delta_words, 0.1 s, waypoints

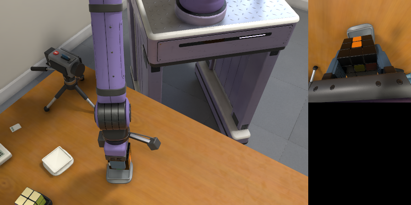R -92 738 436, 0 100 0, -5 0 -100, 57. Camera 1584, 0 76 65, 100 -1 0

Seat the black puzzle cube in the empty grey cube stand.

R left 6 down 2 away 1 ccw 1 close 11
